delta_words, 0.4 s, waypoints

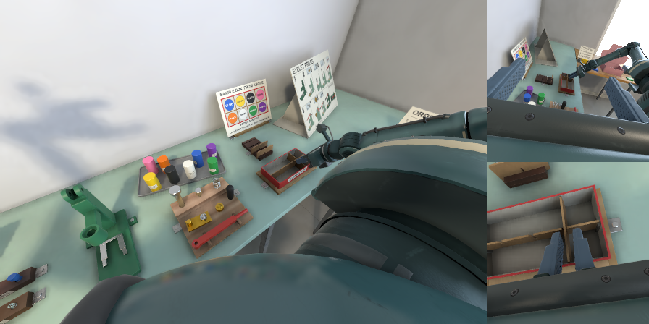R 232 466 481, -38 77 51, 80 0 60, 16. L -399 37 210, 82 7 57, 58 -7 -82, 110. Base. Head -36 45. Camera 517, 0 70 71, 100 0 0

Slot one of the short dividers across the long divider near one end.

R left 16 up 13 away 20 tipnear 2 tipright 1 L down 1 B500500500 E503496
